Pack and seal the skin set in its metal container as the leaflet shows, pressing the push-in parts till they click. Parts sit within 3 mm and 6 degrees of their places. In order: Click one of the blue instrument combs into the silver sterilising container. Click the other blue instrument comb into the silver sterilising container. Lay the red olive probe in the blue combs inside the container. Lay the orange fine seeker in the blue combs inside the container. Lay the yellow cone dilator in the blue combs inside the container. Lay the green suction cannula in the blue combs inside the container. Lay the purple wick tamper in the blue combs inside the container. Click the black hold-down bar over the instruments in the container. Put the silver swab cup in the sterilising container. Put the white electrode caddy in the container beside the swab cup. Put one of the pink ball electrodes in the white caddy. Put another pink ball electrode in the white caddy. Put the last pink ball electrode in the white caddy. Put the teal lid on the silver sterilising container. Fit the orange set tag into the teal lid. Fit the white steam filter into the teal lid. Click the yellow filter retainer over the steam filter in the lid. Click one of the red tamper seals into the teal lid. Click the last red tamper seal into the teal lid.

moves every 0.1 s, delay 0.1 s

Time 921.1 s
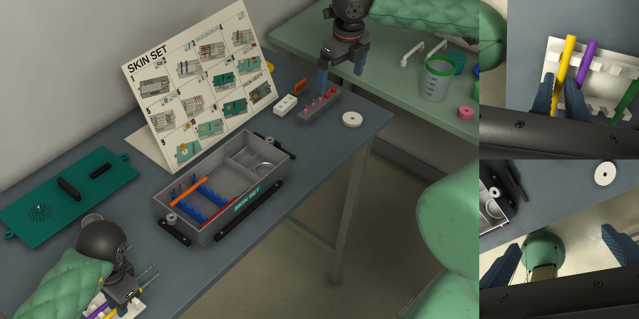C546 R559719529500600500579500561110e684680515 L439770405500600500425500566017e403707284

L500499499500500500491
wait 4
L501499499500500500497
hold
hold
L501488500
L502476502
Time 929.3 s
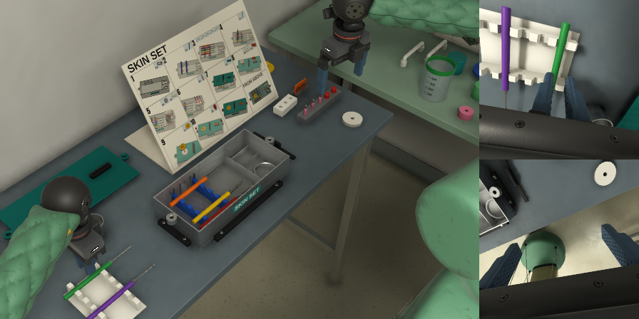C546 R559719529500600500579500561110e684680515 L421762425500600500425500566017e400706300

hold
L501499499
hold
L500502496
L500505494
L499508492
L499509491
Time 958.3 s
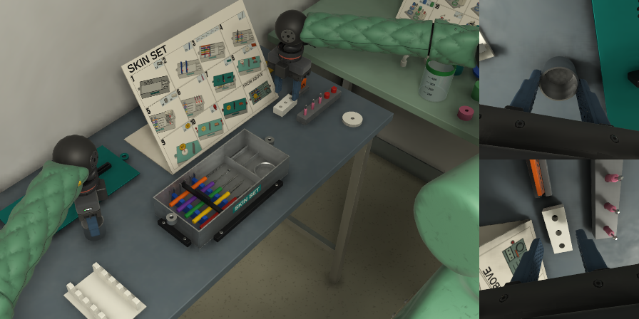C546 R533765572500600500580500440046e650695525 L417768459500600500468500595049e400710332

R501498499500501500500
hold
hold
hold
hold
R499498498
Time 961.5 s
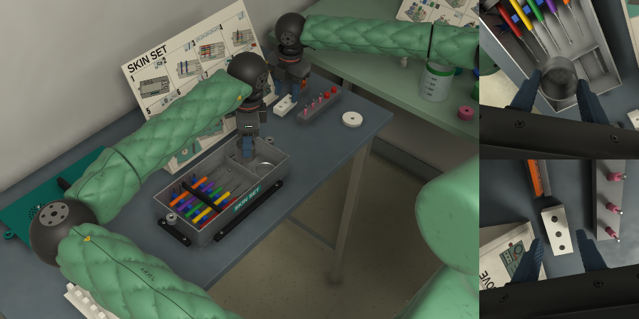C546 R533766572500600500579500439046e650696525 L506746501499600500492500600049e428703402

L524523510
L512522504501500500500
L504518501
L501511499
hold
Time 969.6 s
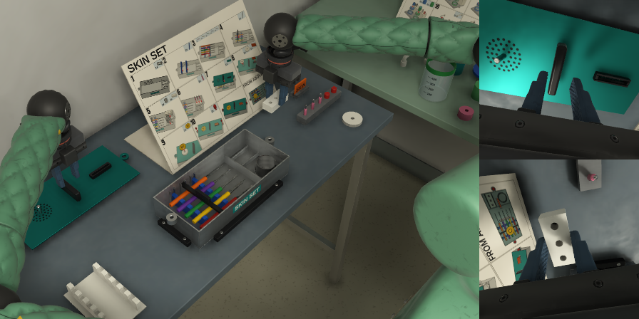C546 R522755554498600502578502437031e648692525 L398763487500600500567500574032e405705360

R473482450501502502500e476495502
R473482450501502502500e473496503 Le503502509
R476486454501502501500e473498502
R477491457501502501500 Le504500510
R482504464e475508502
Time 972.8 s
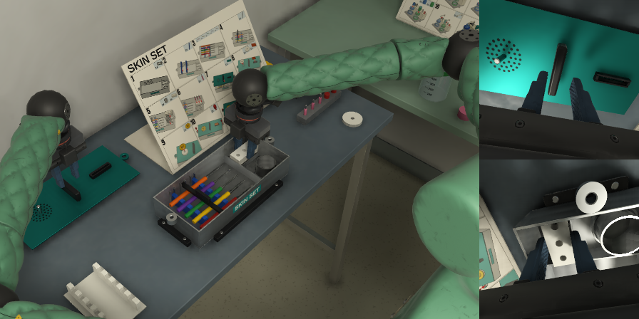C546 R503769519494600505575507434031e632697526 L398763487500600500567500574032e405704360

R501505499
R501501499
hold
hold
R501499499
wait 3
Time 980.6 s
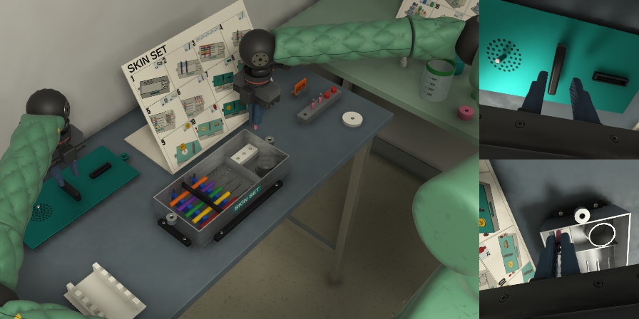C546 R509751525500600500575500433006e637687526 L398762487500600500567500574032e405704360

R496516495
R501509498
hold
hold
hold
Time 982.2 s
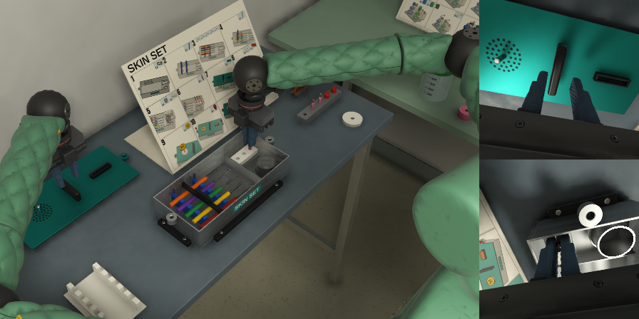C546 R506765523500600500575500434006e633696526 L398763487500600500567500574032e405704360

R501506499
R501502499
hold
hold
R501500500500500500510
Re492502500
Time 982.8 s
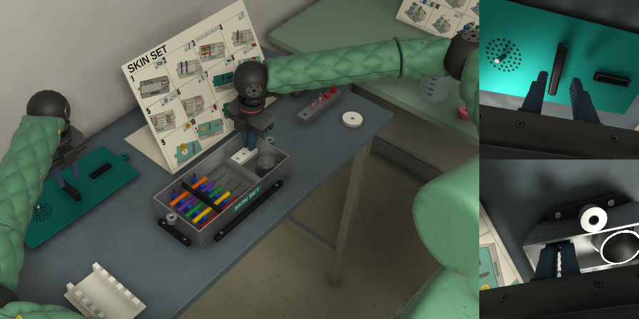C546 R507768523500600500575500434006e633697526 L398763487500600500567500574032e405704360

hold
R500498499
hold
hold
hold
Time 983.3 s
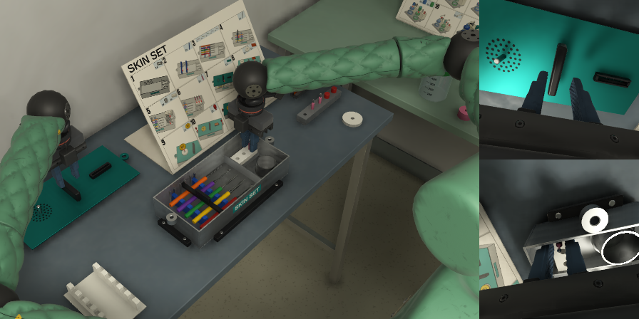C546 R506768523500600500575500434016e633697526 L398763487500600500567500574032e405704360

hold
hold
hold
R502499500
hold
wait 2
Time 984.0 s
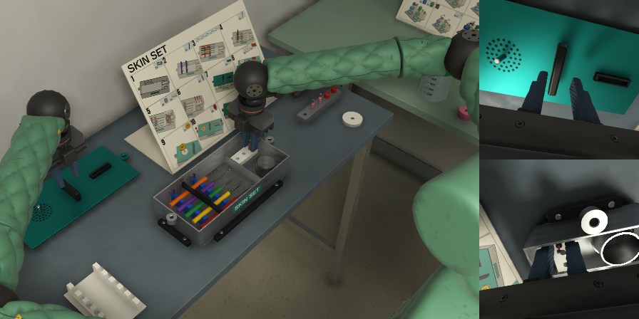C546 R507768523500600500575500434016e633697526 L398763487500600500567500574032e405704360

R501489499
R501478500
R502469501e497489500 Le504505510
R506467504e499488501
R515469513e509491500
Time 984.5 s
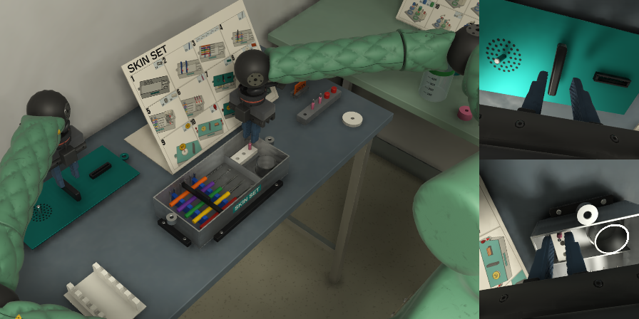C546 R507759524500600500575500434016e634693526 L398763487500600500567500574032e405704360

R526473524500500500504e518493499 Le504504510
R534481532e523496498
R538488536e526498497
R540493539
R540495539
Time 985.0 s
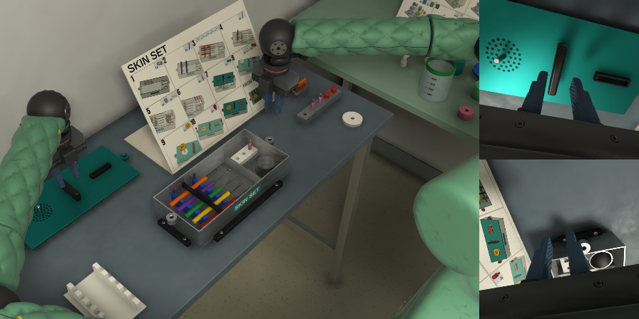C546 R523749540500600500575500434020e648688525 L398763487500600500567500574032e405705360

R540496538
R540497538e519503496
R536502534e516501496
R532507531 Le503500508
R523513522
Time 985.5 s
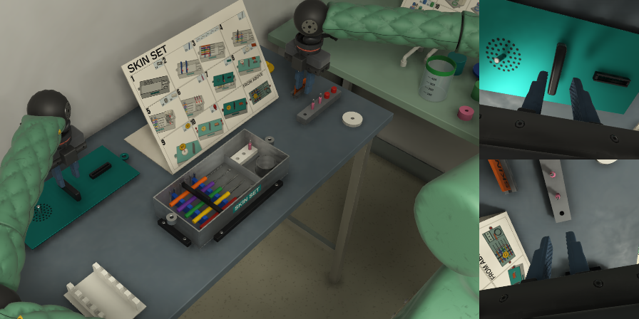C546 R544749560499600500575500434020e664689522 L398763487500600500567500574032e405705360

R516518515
R508520507
R503517502
R501509499
hold
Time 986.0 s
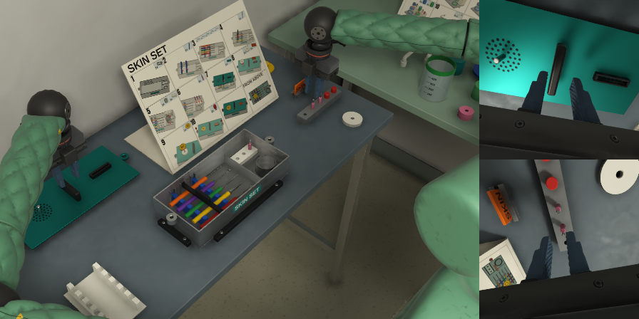C546 R550759567500600500575500434020e669693521 L398763488500600500567500574032e405704360

hold
hold
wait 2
R499498498
R498498498
hold
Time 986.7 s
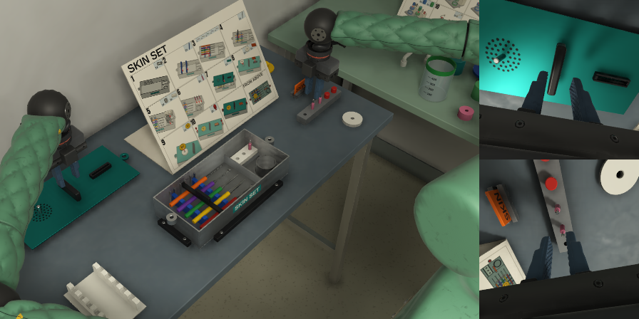C546 R550759567500600500575500434020e669693521 L398763488500600500567500574032e405704360

hold
hold
R502502497
R504506495
R503510496
R501512498
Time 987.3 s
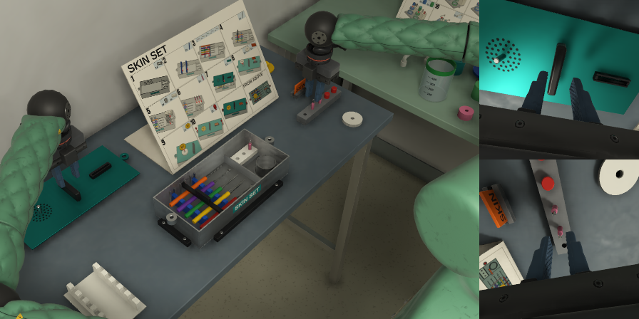C546 R551761566500600500575500434020e669694521 L398763488500600500567500574032e405704360

R500514498
R500514498
R500509499
R500504499
hold
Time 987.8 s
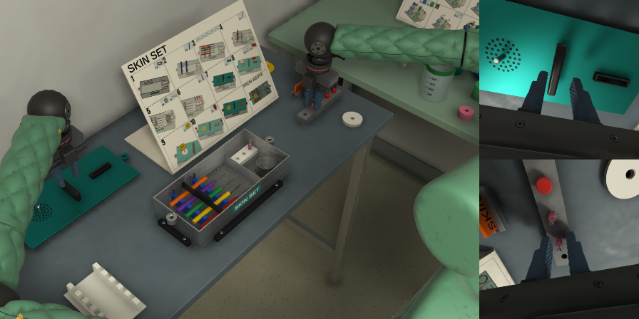C546 R551769566500600500575500434020e669697521 L398763488500600500567500574032e405704360

hold
R499498499500500500486
Re490498503
hold
hold
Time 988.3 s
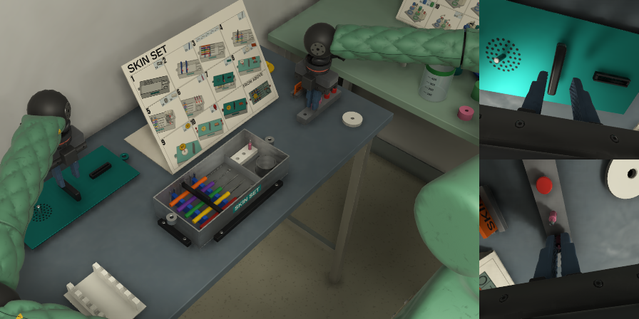C546 R551769566500600500575500434007e669696521 L398763488500600500567500574032e405704360

hold
R500498498500500500497
hold
hold
R501488499
R500477498
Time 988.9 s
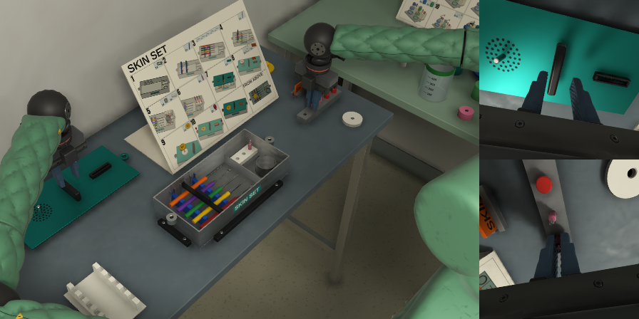C546 R551769566500600500575500434006e669696521 L398763488500600500567500574032e405704360

R496468495
R492466491
R481467481
R471473471e473492508 Le504505510
R463481464e466494509
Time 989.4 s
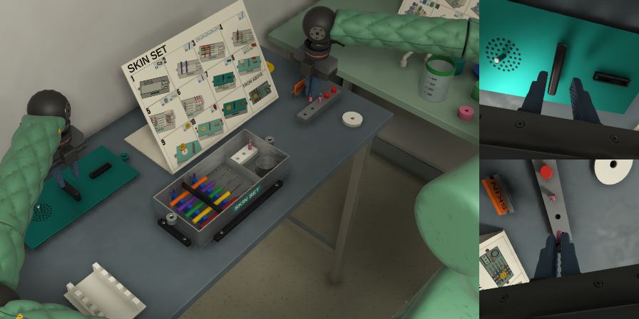C546 R547754562500600500575500434006e668692521 L398763487500600500567500574032e405704360

R459487460e462495509
R458492458
R459492458
R458492458500500500500
R458494458e454499506
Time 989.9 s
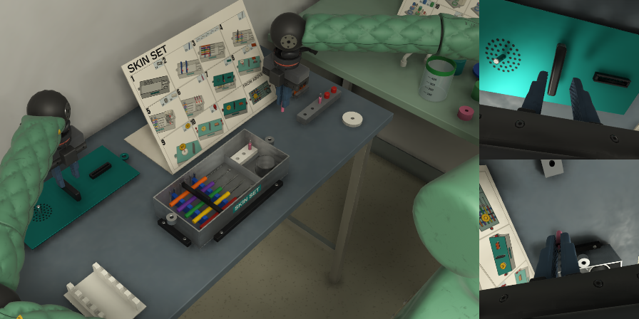C546 R526748541500600500575500434006e652688525 L398763488500600500567500574032e405705360

R461498461e455500504
R465503465e458504503 Le504503509
R473511472e464509502
R480516479
R490522487
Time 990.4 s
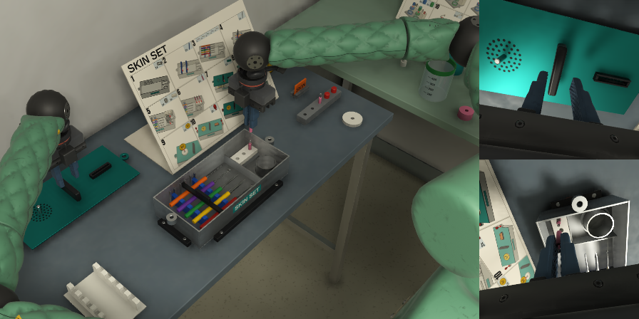C546 R506749522500600500575500433006e633688526 L398762488500600500567500574032e405704360

R497517496
R500510499
hold
hold
hold
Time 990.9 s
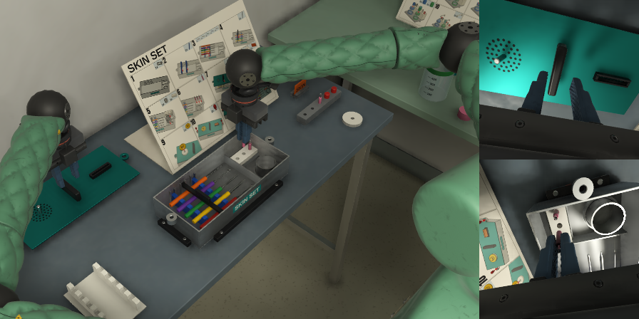C546 R502757519500600500575500434006e629692527 L398763487500600500567500574032e405704360

hold
hold
R502499500
hold
hold
hold
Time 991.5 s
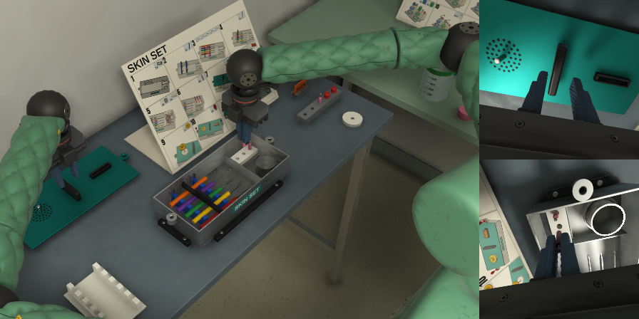C546 R503757519500600500575500434006e629692527 L398763487500600500567500574032e405704360

R501504499
R501509499
R501512499
R501511498
R501510498
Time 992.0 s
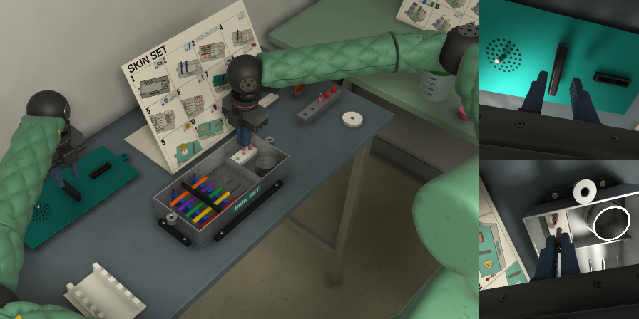C546 R503762519500600500575500434006e629694527 L398763487500600500567500574032e405704360

R501508499
R501509500
R501510499
R500507499e493503500
R500504499e493502500
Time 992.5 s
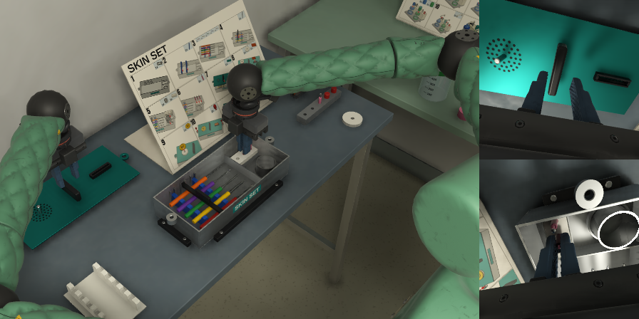C546 R503767519500600500575500434006e629697526 L398763487500600500567500574032e405704360

R501501499
hold
hold
hold
R501499500500500500510
hold
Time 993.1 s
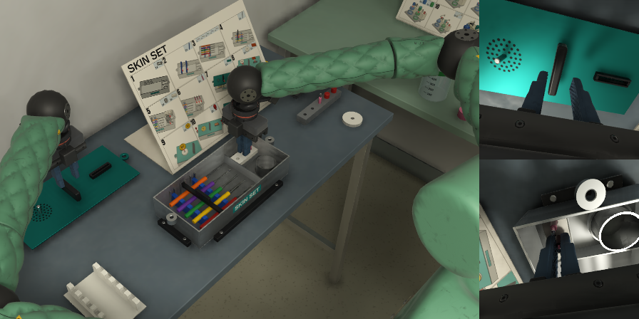C546 R503768519500600500575500434006e629696527 L398763487500600500567500574032e405705360

hold
hold
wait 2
R501488499
R501478499
R502469501
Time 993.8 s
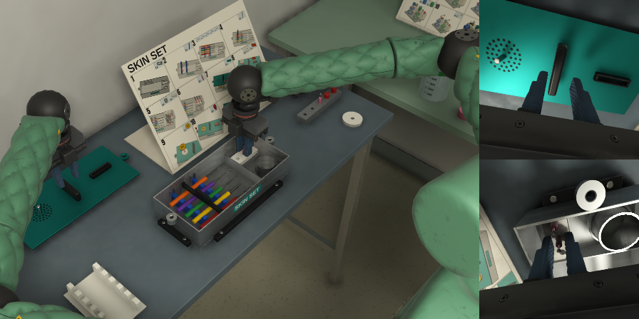C546 R503767519500600500575500434016e629696527 L398763487500600500567500574032e405705360

R506466505
R516467515e510489500
R527475525500500500504e520490499
R534482533e526495499
R539489538e528501497
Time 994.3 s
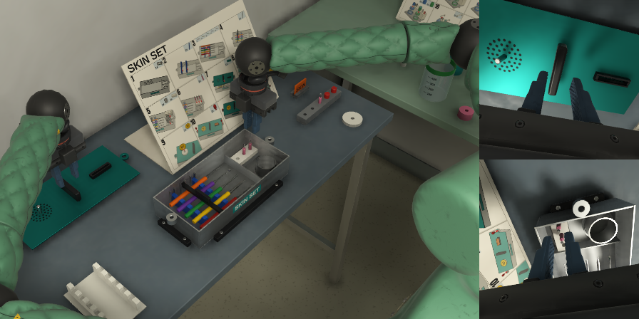C546 R509751525500600500575500434016e636689526 L398763487500600500567500574032e405704360

R541492541e527501497
R542497541e528504496
R541494541e524501496
R541497540e521504496
R540496540e518502496
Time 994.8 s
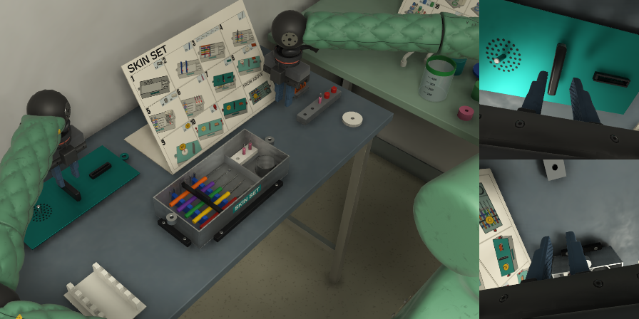C546 R531748547500600500575500434020e656688524 L398763487500600500567500574032e405705360

R539498538
R536502535
R531507530
R523514523
R516518516e498508501
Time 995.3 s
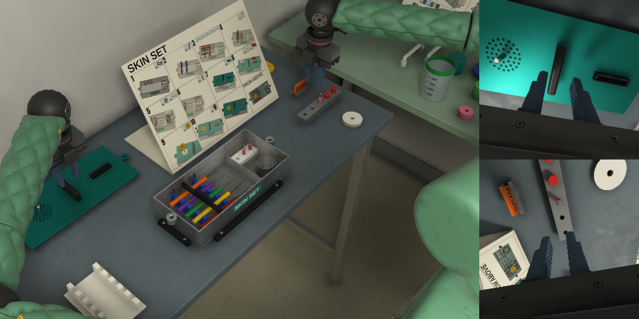C546 R551749568500600499575500434020e669690520 L398763488500600500567500574032e405705360

R509519508e494507502
R504517502e491506503
R500510498
hold
hold
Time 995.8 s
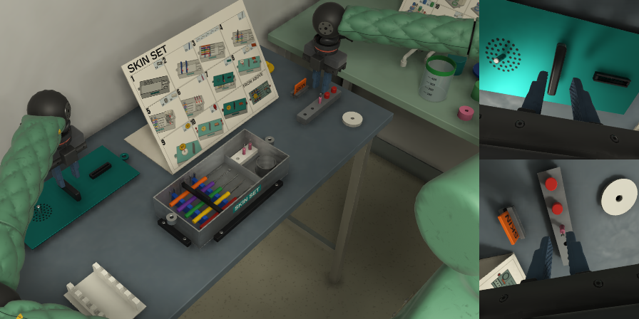C546 R556759573500600500575500434020e671692520 L398763488500600500567500574032e405704360

hold
R500498499
hold
R499498498
hold
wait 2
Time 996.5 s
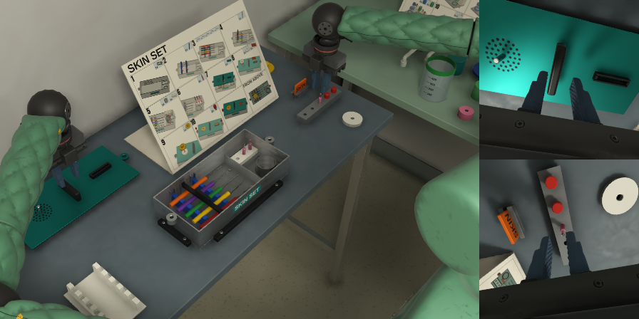C546 R555759573500600500575500434020e671692520 L398763488500600500567500574032e405704360

R502502497
R503506495
R503510496
R501513498
R500514499
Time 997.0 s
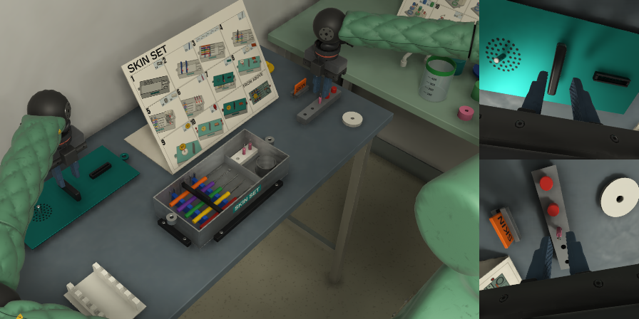C546 R556763572500600500575500434020e672694520 L398763487500600500567500574032e405704360

R500513499
R500509499
R500504498
R499500498
hold
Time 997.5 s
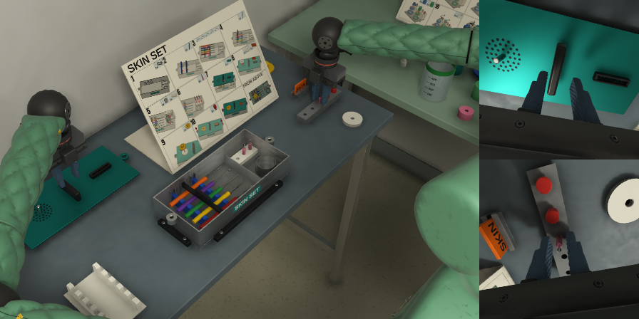C546 R556769572500600500575500434020e672696520 L398763488500600500567500574032e405704360

R500498499500500500486
hold
hold
hold
hold
R500498498500500500497
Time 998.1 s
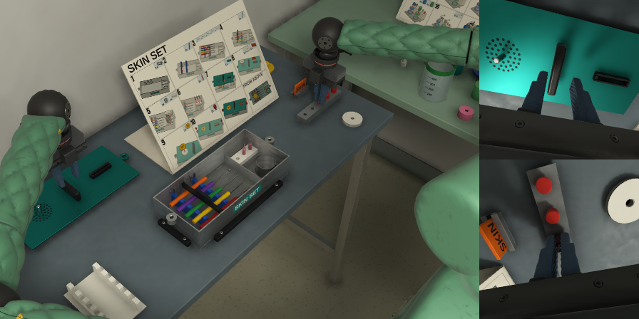C546 R556769572500600500575500434007e672696520 L398763488500600500567500574032e405704360

hold
hold
R500488499
R499477498
R496468495e489491504
R492466490e488489505
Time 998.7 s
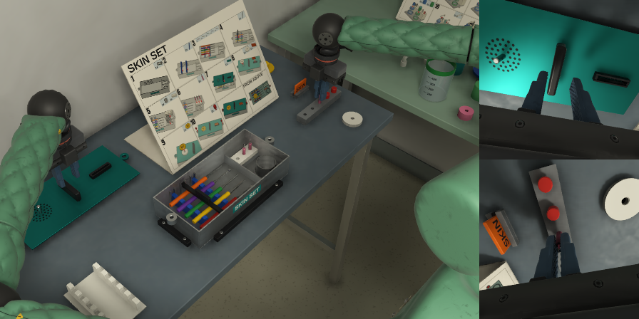C546 R556764572499600500575500434006e672695520 L398763488500600500567500574032e405704360

R481468480e481491506
R471475470e474495508
R463482463e469496509
R459488458e466497509
R457492457
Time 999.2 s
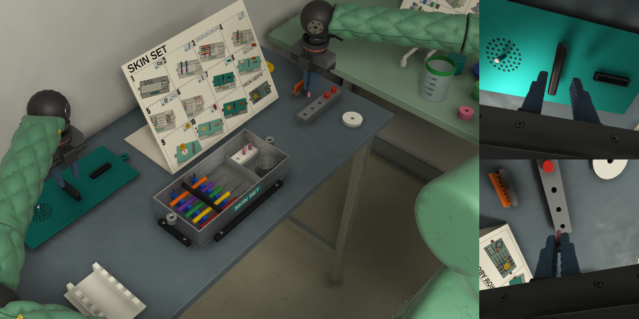C546 R544751560500600500575500434006e666689522 L398763487500600500567500574032e405704360

R458493457
R458493456500500500500
R458494456e455499508
R458494457e455497506
R458495458e453499505
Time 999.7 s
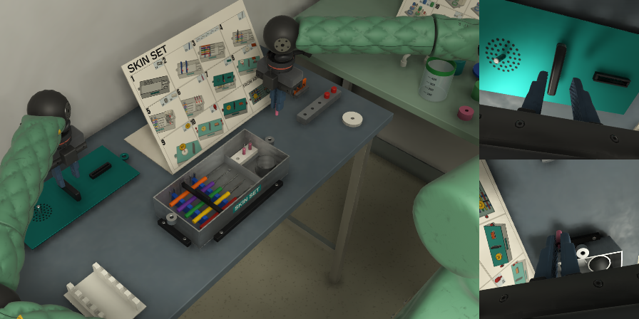C546 R522748537500600500575500434006e648688525 L398763488500600500567500574032e405704360

R462501461e455505503 Le503507509
R465502465
R474513471
R481515479
R490520487
